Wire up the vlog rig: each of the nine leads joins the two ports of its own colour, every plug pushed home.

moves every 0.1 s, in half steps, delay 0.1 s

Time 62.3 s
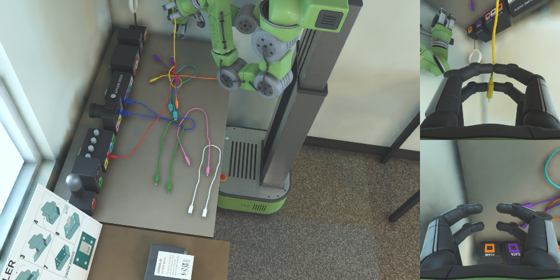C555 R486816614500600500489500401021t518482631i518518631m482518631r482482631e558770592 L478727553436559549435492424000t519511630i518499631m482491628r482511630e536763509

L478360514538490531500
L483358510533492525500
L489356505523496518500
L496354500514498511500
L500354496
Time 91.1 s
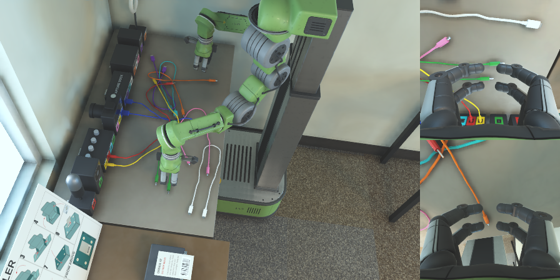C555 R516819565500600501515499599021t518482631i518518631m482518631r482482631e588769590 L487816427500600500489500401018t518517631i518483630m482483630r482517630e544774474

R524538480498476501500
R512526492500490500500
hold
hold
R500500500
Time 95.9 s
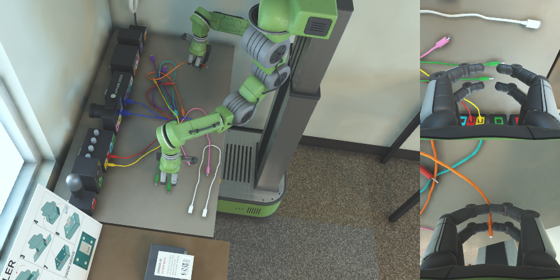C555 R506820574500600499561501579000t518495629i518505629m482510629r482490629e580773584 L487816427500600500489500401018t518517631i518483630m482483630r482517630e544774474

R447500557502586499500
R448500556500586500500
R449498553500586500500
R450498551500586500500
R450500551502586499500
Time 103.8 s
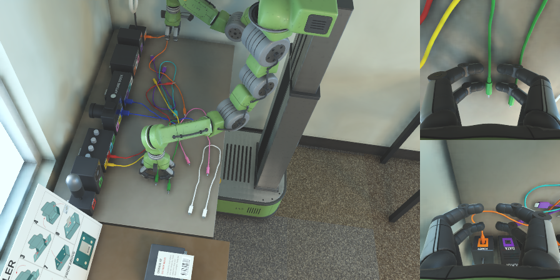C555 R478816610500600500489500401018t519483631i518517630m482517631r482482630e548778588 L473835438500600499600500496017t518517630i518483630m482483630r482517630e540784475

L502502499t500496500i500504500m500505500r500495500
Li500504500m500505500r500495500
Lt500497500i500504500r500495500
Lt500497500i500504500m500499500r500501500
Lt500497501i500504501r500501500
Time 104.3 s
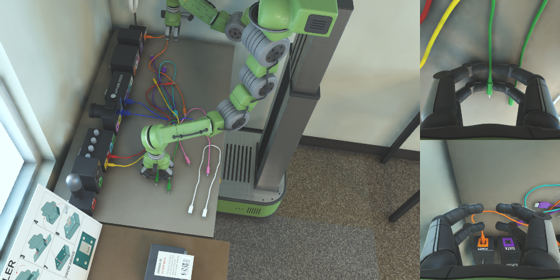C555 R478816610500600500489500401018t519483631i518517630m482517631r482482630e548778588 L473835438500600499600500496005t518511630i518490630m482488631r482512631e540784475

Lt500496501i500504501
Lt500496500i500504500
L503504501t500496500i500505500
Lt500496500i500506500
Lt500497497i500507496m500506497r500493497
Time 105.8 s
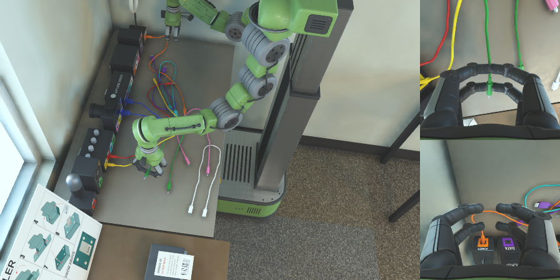C555 R478816610500600500489500401018t519483631i518517630m482517631r482482630e548778588 L465820434500600499585500447000t519505629i518495629m482490629r482510629e529777469

L443494466500594500500
L442498464500594500500
L441498465499594503500
L441506467499584503500
L448516471499570503500
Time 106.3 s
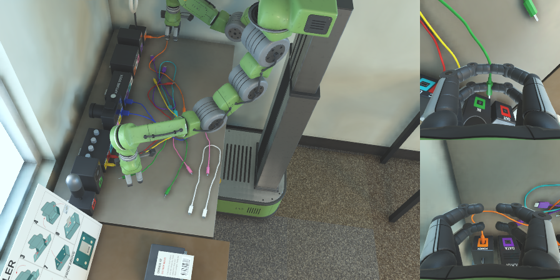C555 R478816609500600500489500401018t519483631i518517630m482517631r482482630e548778588 L451820426501600500525500403000t519505629i518495629m482490629r482510629e517770463

L462530480499546503500
L480540489499524503500
L494538496
L500526500
L503512501
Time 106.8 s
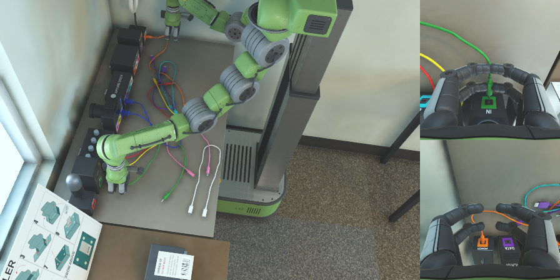C555 R478816609500600500489500401018t519483631i518517630m482517631r482482630e548778588 L442828421500600500489500401000t519505629i518495629m482490629r482510629e510766458

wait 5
L501498502
hold
hold
hold
L495496504
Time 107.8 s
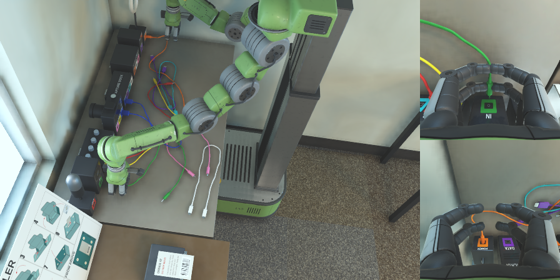C555 R478816609500600500489500401018t519483631i518517630m482517631r482482630e548778588 L442829421499600500489499401000t519505629i518495629m482490629r482510629e510767459

L489496505502500499500
L483496506
L482496504
L484498503
L487498501
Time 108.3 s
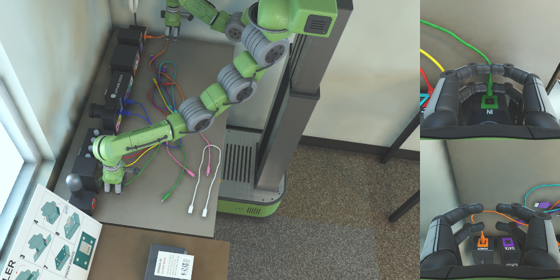C555 R478816609500600500489500401018t519483631i518517630m482517631r482482630e548778588 L437829422500600500489500401000t519505629i518495629m482490629r482510629e506764458

L488498503
L488496503
L488496503
L488496503
hold
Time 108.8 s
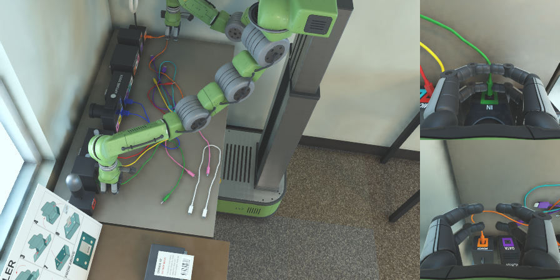C555 R478816609499600500489500401018t519483631i518517630m482517631r482482630e548778588 L435829422500600500490500401000t519505629i518495629m482490629r482510629e503762457

hold
R501500502 L496496502
hold
hold
hold
L495496502
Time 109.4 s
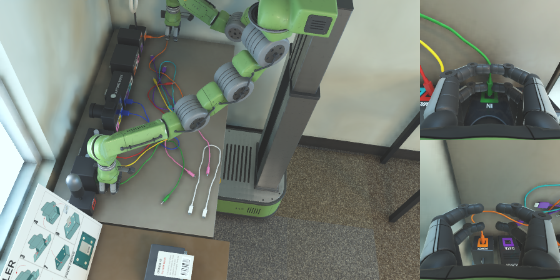C555 R478816609500600500489500401018t519483631i518517630m482517631r482482630e548778588 L434829422500600500490500401000t519505629i518495629m482490629r482510629e503762457

L490496502
L486494504
L485494505
L482492504
L479492503
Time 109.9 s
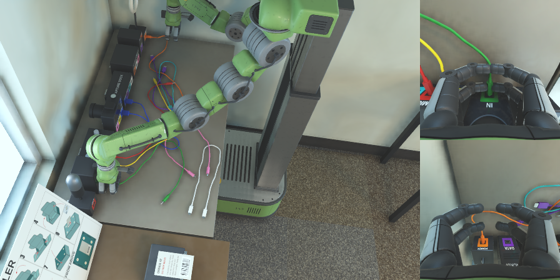C555 R479815609499600500489500401018t519483631i518517630m482517631r482482630e548778588 L433829423500600501490501401000t519505629i518495629m482490629r482510629e502761457

hold
Lr500470476
L488492503
hold
Lt499481485i500529475m500529477
L495494502t499488490i500521483m500522484r500477484
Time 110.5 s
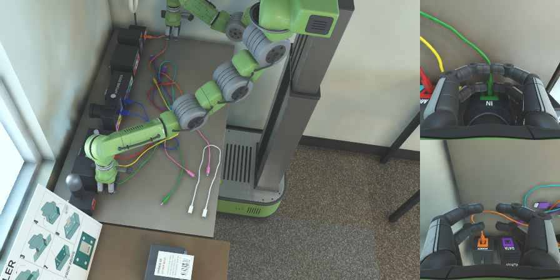C555 R479815609499600500489500401018t519483631i518517630m482517631r482482630e548778588 L432829423500600501490501401000t519505629i518495629m482490629r482510629e501760456

L501494502t500501498i500503496m500507496r500493496
L502492504t500511502i500489501m500495501r500505501
L502492504t500512502i500486502m500493502r500507502
L501486502t500511502i500486503m500492502r500507502
L503478503t500505500i500493501m500495501
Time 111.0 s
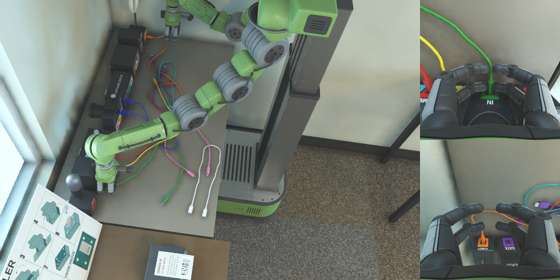C555 R478816610500600500489500401018t519483631i518517630m482517631r482482630e548778588 L432829423499600500489500401009t518514630i518488629m482487630r482514630e502761457

L505464511499502498500t500501500i500499500m500499500r500501500
L510458526499506498500t500499500
L516464556500514500500
L526474587500522500500t500499500
L530486611502528499500
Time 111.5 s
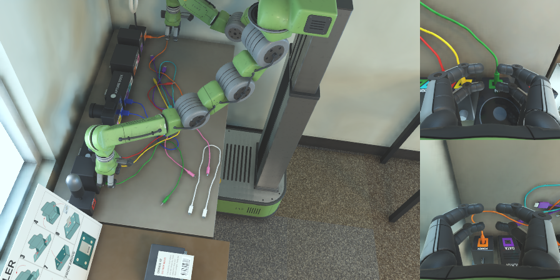C555 R478816609500600500489500401018t519483631i518517630m482517631r482482630e549778588 L434821428500600500485500401019t518518631i518482630m482483631r482518631e504762460

L532494621502532499500
L535500627502534499500
L535500627502534499500
L533500628501532497500
L532500626499532498500
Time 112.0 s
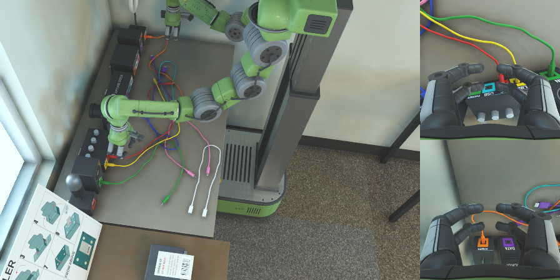C555 R478816610500600500489500401018t519483631i518517630m482517631r482482630e548778588 L442819461500600500456500410019t518517631i518483630m482483631r482518631e518771477

L532500626502532499500
L532500626502532499500
L532498626502532499500
L532498626502532499500
L532498626502532499500
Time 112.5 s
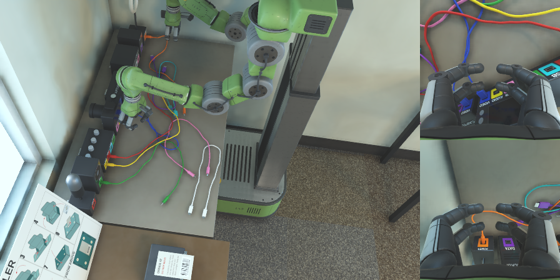C555 R478816610500600500489500401018t519483631i518517630m482517631r482482630e548778588 L450819493500600499433500426019t518517631i518483630m482483631r482518631e526774487

L531500624502532499500
L531500624502534499500
L530500625502532499500
L530498627502532499500
L529500623503530501500
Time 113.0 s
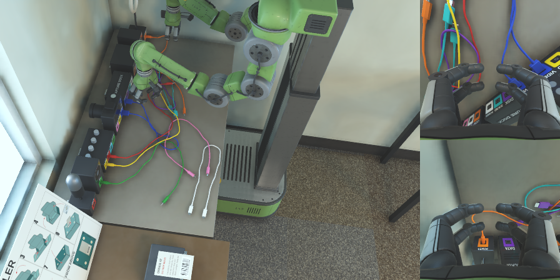C555 R478816610500600500489500401018t519483631i518517630m482517631r482482630e548778588 L457819522500600499416500446019t518517631i518483630m482483631r482518631e527774495

L527506610503526501500
L523512591502520499500
L515512557
L507510525503504501500
L502506505
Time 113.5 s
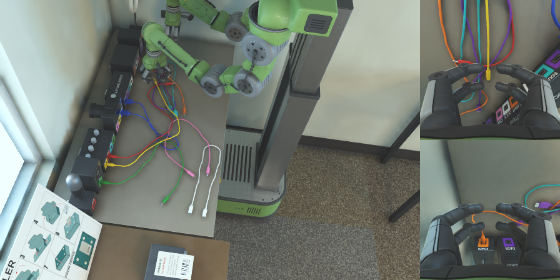C555 R478816610500600500489500401018t519483631i518517630m482517631r482482630e548778588 L464822548501600499407500464019t518517631i518483630m482483631r482518631e525773505

hold
hold
hold
hold
hold
L501500497
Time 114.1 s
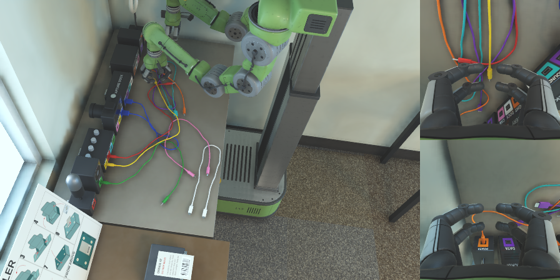C555 R478816610500600500489500401018t519483631i518517630m482517631r482482630e548778588 L463822549500600500407500464019t518517631i518483630m482483631r482518631e526773505

hold
hold
L501498497
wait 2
L502498499497500499500t500501500i500499500m500499500
L502498499494500496500
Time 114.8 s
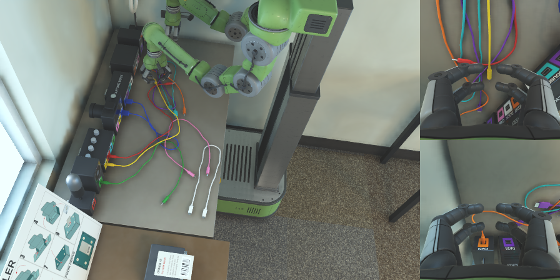C555 R478816610500600500489500401018t519483631i518517630m482517631r482482630e548778588 L463822548500600500407500464019t518518631i518483630m482483631r482518631e525773505

L501496502489498494500
L500496504484498494500
L500496504482498493500
L502498504482498493500
L501506502487498495500
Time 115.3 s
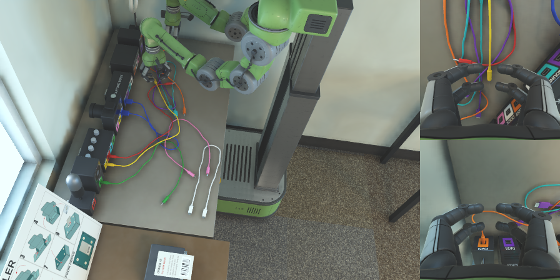C555 R478816610500600500489500401018t519483631i518517630m482517631r482482630e548778588 L463822549506599486407501462020t518518631i518482630m482482631r482518631e520768511

L500518500493498499500
L502534499
L502546499500500500500
L502542499
L501532497
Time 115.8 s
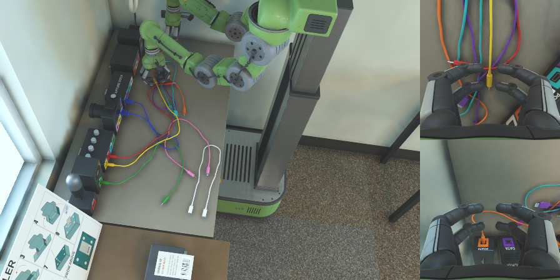C555 R478816610500600500489500401018t519483631i518517630m482517631r482482630e548778588 L463830549508598483408501462020t518518631i518482630m482482631r482518631e519769512

L498518496
L498512495
L498510495
L498510496
hold
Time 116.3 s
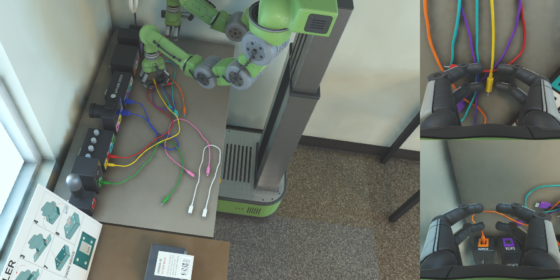C555 R479816610499600500489500401018t519483631i518517630m482517631r482482630e548777588 L463833549507598484408501462020t518518631i518482630m482481629r482518631e519770512

Lm500501502
hold
Lm500501503
Lt500497500i500503500m500498502r500497500
L502508495t500495500i500505500r500495500
L501512493r500495500
L503510492t500496500i500505500r500495500
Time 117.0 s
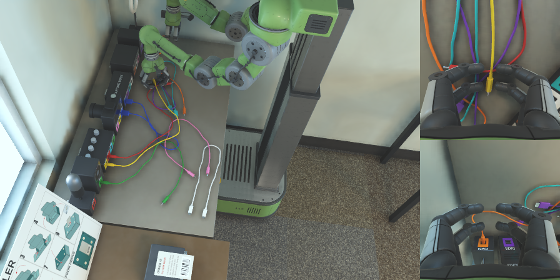C555 R478816610500600500489500401018t519483631i518517630m482517631r482482630e548778588 L462834549507598484408501462014t518515631i518485631m482481629r482515631e519770512

Lt500497500i500505500m500498502r500495500
Lt500497500i500505500r500495500
L503508492t500497500i500505500r500494500
Lt500497500i500505500m500497503r500494500
Lt500496500i500505500r500494500
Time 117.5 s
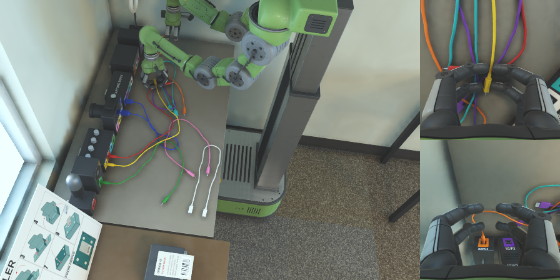C555 R478816610500600500489500401018t519483631i518517630m482517631r482482630e548778588 L462834549507598484408501462002t518510631i518492631m482480628r482507631e519770512

Lt500496500i500505500r500499500
Lt500495499i500506499r500500499
Lt500495499i500504499m500497503
Lt500495496i500508495m500504501r500492496
Lt500487489i500521484m500517493r500479485
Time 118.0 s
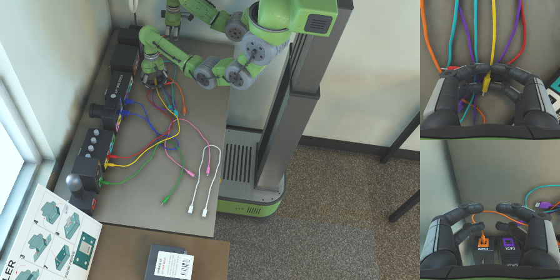C555 R478816610500600500489500401018t519483631i518517630m482517631r482482630e548778588 L462834549507598484408501462000t518508632i518493632m482479628r482506631e519770512

Lt500479481i500530471m500528484r500471474
Lt500478480i500532468m500530481r500470471
Li500532469r500471472
L503502492t501480482i500532471r500472473
L503494492
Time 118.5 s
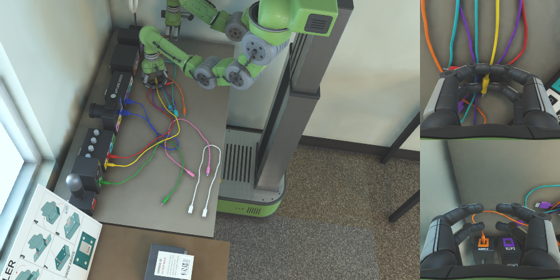C555 R478816610499600500489500401018t519483631i518517630m482517631r482482630e548778588 L462834549507598484408501462000t517506630i518494630m482480627r482501629e519770512

L501484493m500529482
L503474497
L503472497r500471473
L502478499
L502488499
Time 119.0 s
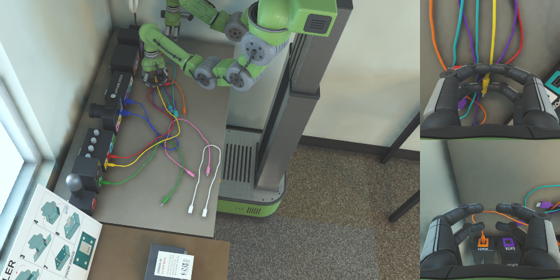C555 R478816610500600500489500401018t519483631i518517630m482517631r482482630e548778588 L463829548507598483408500462000t519506630i518494630m482481627r482502629e519769512

Lt500479482m500529481
hold
hold
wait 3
L501492497
L501482497
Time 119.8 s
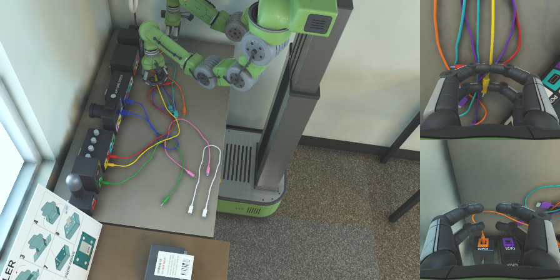C555 R478816610500600500489500401018t519483631i518517630m482517631r482482630e548778588 L463828548507598483408500462000t519506630i518494630m482481627r482502629e519769512

L500466491500496500500m500530481
L498454481502490499500
L492458458505476496500
L488472433508462494500i500532471
L484486415510452493500r500470472
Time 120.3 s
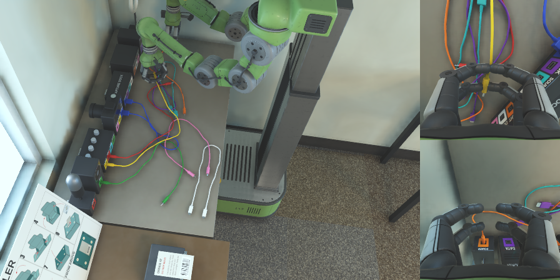C555 R478816610500600500489500401018t519483631i518517630m482517631r482482630e548778588 L461820543511599486413503451000t519506630i518494630m482481628r482502629e519767507

L483496409513450494500
L483500407514448496500
L483500409514446496500
L483500409514446498500
L482500410513448501500
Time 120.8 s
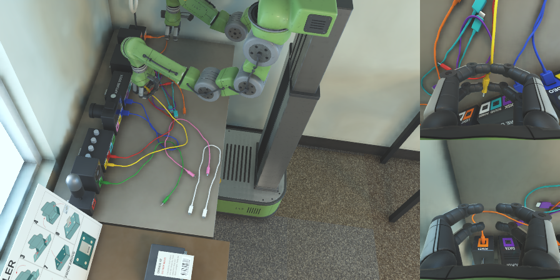C555 R478816610500600500489500401018t519483631i518517630m482517631r482482630e548778588 L457819521517598505444514418000t519506630i518494630m482481628r482502630e519771494

L482502410513448501500
L481502412513448501500
L480508417512454503500
L483516427509464505500
L490530448503476503500
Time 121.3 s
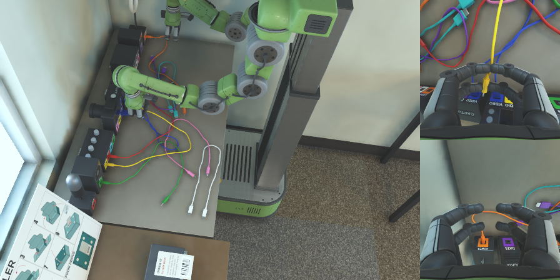C555 R478816610500600500489500401018t519483631i518517630m482517631r482482630e548778588 L451820499509597524483525405000t519506630i518494630m482481628r482502630e521776483

L495540469501488502500
L499538487
L499524498
L501510502
L503502501500500500500
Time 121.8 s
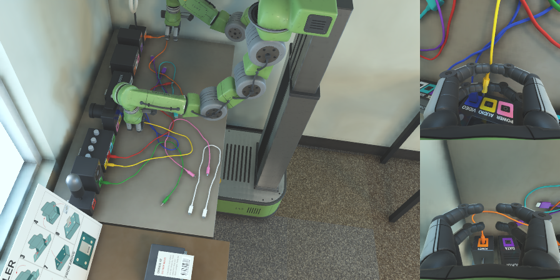C555 R478816610500600500489500401018t519483631i518517630m482517631r482482630e548778588 L449828493506597525491526404000t519506630i518494630m482481628r482502630e522778482

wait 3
L502500499
hold
hold
L495498498498494495500
L488496497498488490500
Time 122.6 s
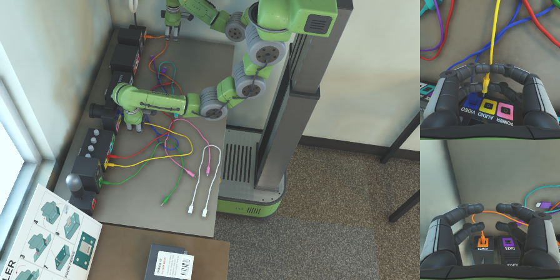C555 R478816610500600500489500401018t519483631i518517630m482517631r482482630e548778588 L450829493506596525491526404000t519506631i518494630m482481628r482502630e522778482

L483496497496484486500
L483498497498484486500
L484498498498488490500
L486498498499492494500
L489496500
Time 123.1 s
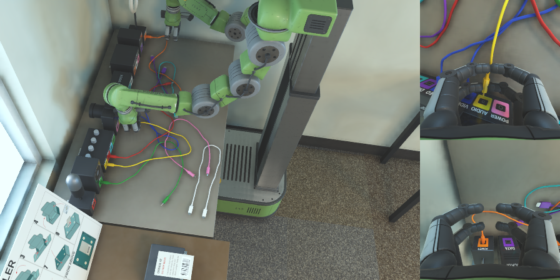C555 R478816610500600500489500401018t519483631i518517630m482517631r482482630e548778588 L445829493514596524505524403000t519506631i518494630m482481628r482502630e513774481

L487496501
L487498501
L487498501
L487498501
L487496501r500470471
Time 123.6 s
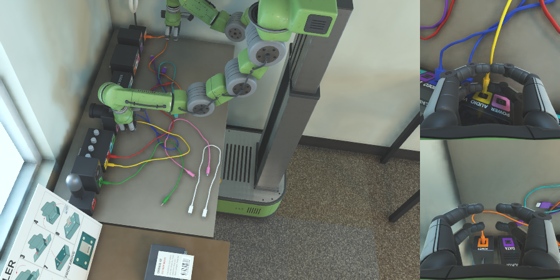C555 R478816610500600500489500401018t519483631i518517630m482517631r482482630e549778588 L442828493515596525507524403000t519506631i518494630m482481628r482502630e510773481

hold
hold
Lm500530479
hold
hold
